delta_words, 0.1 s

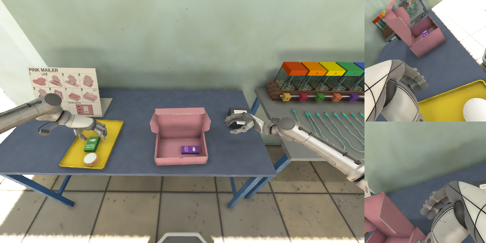R 228 563 475, -90 42 -10, -9 4 100, 48, tips 13 19 134, 25 83 135, 7 83 135, -11 84 131. L -442 625 450, 0 100 1, -98 1 -19, 71, tips 11 -7 134, 25 -94 135, 6 -94 135, -11 -95 131. Base. Head 0 48. Camera 729, 0 74 67, 100 0 0

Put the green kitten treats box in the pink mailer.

R right 0 tipaway 0 close 1t500500500i500500500m500500500r500500500 L left 42 down 15 away 13 tipnear 1 cw 7 close 1t500499500i500500500m500500500r500501500 B500500500 E501500
